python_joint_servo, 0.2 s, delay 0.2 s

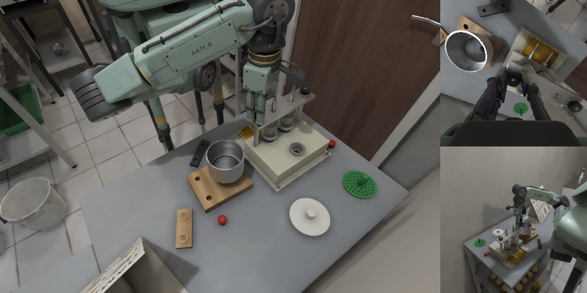R joints 63 111 -52 120 130 -108 -139, 531 32 194, 0 0 -100, -52 86 0, 26. Torso joints 595. Base. Camera 868 -249 609, -56 27 -78, 50 86 -6
arm.servo_j([1.092, 1.942, -0.900, 2.100, 2.264, -1.892, -2.427])
arm.gripper.move(0.026)
torso.move(0.595)
base.move(0.000, 0.000, 0.000)

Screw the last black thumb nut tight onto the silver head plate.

arm.servo_j([1.178, 2.051, -0.944, 2.094, 2.314, -1.794, -1.548])
arm.gripper.move(0.023)
